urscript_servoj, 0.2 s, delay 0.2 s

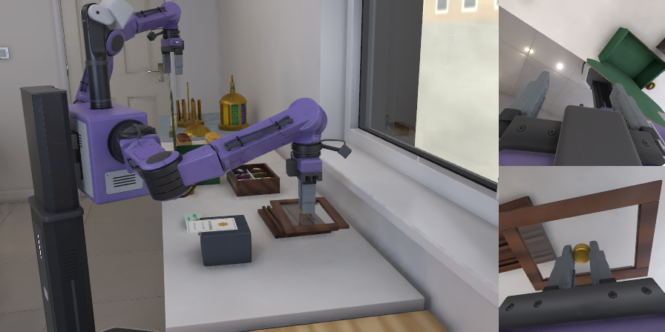R joints 101 106 98 95 36 138 -39, 322 -630 110, 1 0 -100, -43 -90 0, 25. L joints 169 -14 -32 78 60 -123 15, 441 333 370, 0 0 -100, 0 -100 0, 94. Torso joints 606. Base. Camera -405 -1520 509, 52 81 -25, 84 -54 -2
servoj([1.7560, 1.8582, 1.7070, 1.6534, 0.6248, 2.4056, -0.6834]) # right
rq_move(188) # right
servoj([2.9562, -0.2441, -0.5557, 1.3688, 1.0542, -2.1504, 0.2699]) # left
rq_move(0) # left
set_torso([0.606])
set_base([0.000, 0.000, 0.0000])

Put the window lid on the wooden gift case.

servoj([1.8549, 1.7626, 1.6024, 1.9174, 0.7181, 2.4058, -0.3233]) # right
rq_move(255) # right
servoj([2.9568, -0.2438, -0.5561, 1.3696, 1.0539, -2.1498, 0.2687]) # left
